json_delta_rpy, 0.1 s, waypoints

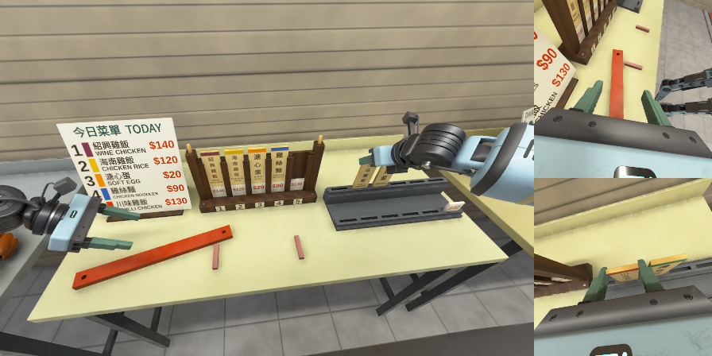R 605 -375 982, 69 1 -72, 1 -100 0, 51. L 468 284 941, 9 -79 -61, -99 -11 0, 69. Base. Head -7 44. Camera 171 -9 1366, 71 -8 -69, -11 -99 0

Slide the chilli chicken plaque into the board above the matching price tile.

{"right": {"position": {"x": 0.0, "y": 0.0, "z": 6.0}, "rotation": {"roll": -0.2, "pitch": -0.2, "yaw": -0.5}, "grip": 0.36}, "left": {"position": {"x": 0.1, "y": -6.2, "z": 0.2}, "rotation": {"roll": 1.1, "pitch": 0.4, "yaw": 1.5}}, "base": {"forward": 0.0, "left": 0.6, "turn_left": 0.0}}
